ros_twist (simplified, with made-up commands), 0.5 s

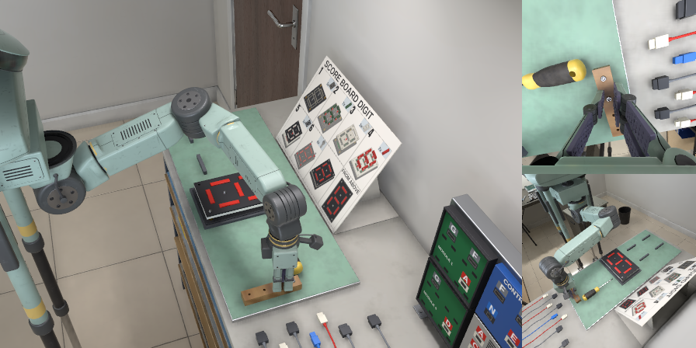R 660 -340 51, 1 0 -100, -26 -97 0, 15. Base. Camera 333 -1082 1115, 26 69 -67, 94 -34 0

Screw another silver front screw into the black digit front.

twist: {linear: {x: 0.000, y: 0.000, z: 0.000}, angular: {x: 0.00, y: 0.00, z: 0.00}}
gripper: {position: 0.000}
cmd_vel: {linear: {x: 0.000, y: 0.000}, angular: {z: 0.000}}
